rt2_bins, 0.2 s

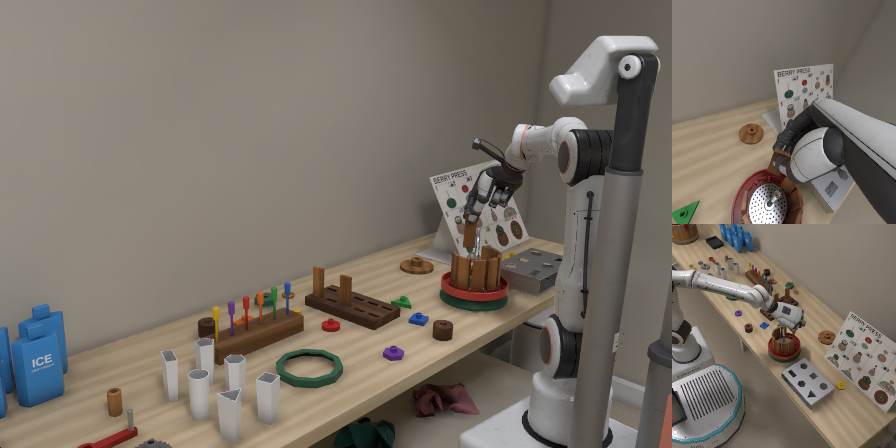R 590 -331 223, 28 22 -93, 67 -75 3, 3, tips 21 52 176, 33 77 178, 9 76 177, -14 60 80, -31 59 72. Base. Camera -536 1112 734, 73 -62 -29, -64 -77 2

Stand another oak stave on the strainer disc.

0 127 118 97 127 129 131 255 128 128 128 128 128 128 128 128 128 128 128 128 128 128 128 128 128 128
